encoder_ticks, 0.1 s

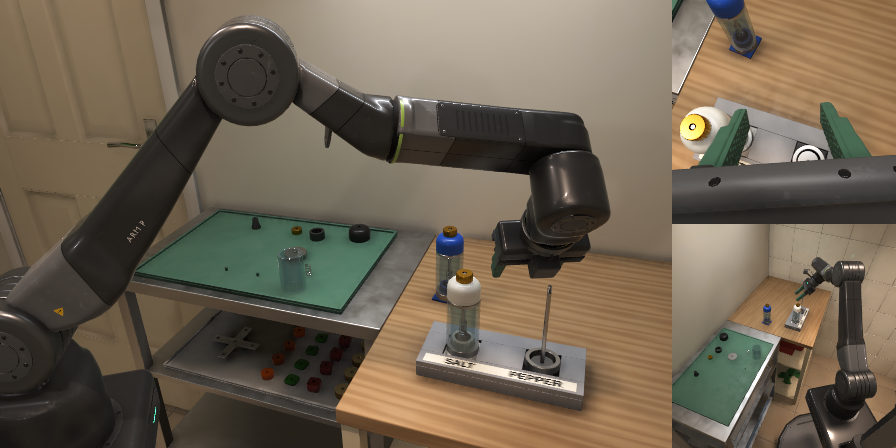R joints 6 55 46 40 78 -93, 741 16 171, 13 62 -77, 98 -21 0, 64. Torso joints 475. Base. Camera 364 -651 603, 14 89 -43, 98 -19 -7
2121,2672,2572,2508,2934,993,64,475,0,0,2048

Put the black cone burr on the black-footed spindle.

2073,2648,2599,2515,2919,1011,64,475,0,0,2048
